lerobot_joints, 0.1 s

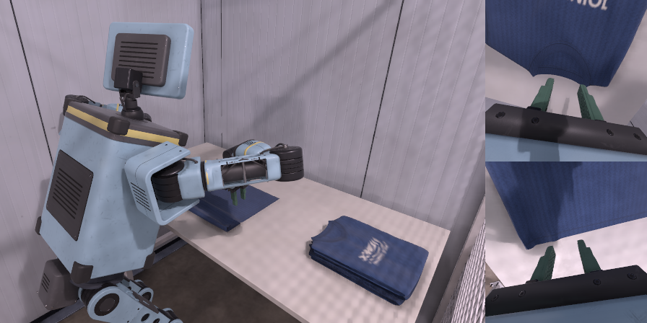R joints 122 41 -111 122 79 -73 -9, 432 -167 909, 15 -1 -99, 99 2 15, 41. L joints -20 102 27 112 88 -65 -60, 429 462 912, 14 1 -99, -99 0 -14, 43. Torso joints 437. Base. Camera -365 -880 1560, 69 60 -41, 67 -74 2
{"right_j1.pos": 121.9, "right_j2.pos": 41.3, "right_j3.pos": -110.7, "right_j4.pos": 122.2, "right_j5.pos": 78.9, "right_j6.pos": -73.0, "right_j7.pos": -8.5, "right_grip.pos": 37, "left_j1.pos": -19.6, "left_j2.pos": 102.1, "left_j3.pos": 27.0, "left_j4.pos": 112.0, "left_j5.pos": 87.6, "left_j6.pos": -64.9, "left_j7.pos": -59.6, "left_grip.pos": 39, "t1.pos": 436.5, "forward.pos": 0.0, "left.pos": 0.0, "turn_left.pos": 0.0}

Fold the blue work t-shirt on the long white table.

{"right_j1.pos": 121.0, "right_j2.pos": 38.7, "right_j3.pos": -108.9, "right_j4.pos": 111.1, "right_j5.pos": 85.4, "right_j6.pos": -73.3, "right_j7.pos": -18.3, "right_grip.pos": 41, "left_j1.pos": -28.2, "left_j2.pos": 113.6, "left_j3.pos": 30.8, "left_j4.pos": 101.1, "left_j5.pos": 98.4, "left_j6.pos": -60.8, "left_j7.pos": -64.3, "left_grip.pos": 39, "t1.pos": 436.5, "forward.pos": 0.1, "left.pos": 0.0, "turn_left.pos": 0.0}
